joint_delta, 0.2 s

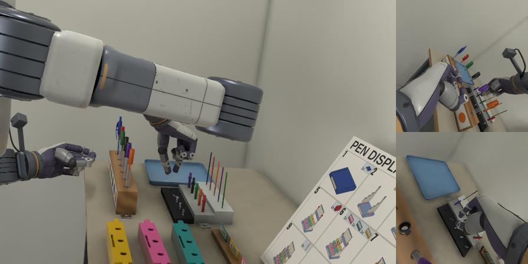R joints 78 19 -92 95 40 -82 83, 594 -16 867, 2 -5 -100, 100 -6 2, 1, tips 15 35 124, 16 58 125, 7 43 74, -10 40 66, -21 39 59. L joints -24 11 -26 125 -67 -28 152, 450 90 876, 78 -63 -7, -63 -78 0, 3, tips 18 -34 106, 18 -61 108, 6 -43 74, -10 -40 66, -21 -40 59. Torso joints 659. Camera -258 -826 1245, 73 64 -23, 68 -73 13

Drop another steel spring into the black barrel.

R476531489514474520507501t500500500i499501500m500500500r500500500l500500500 L500500500500500500500501t500500500i499500500m500500499r500500500l500500500
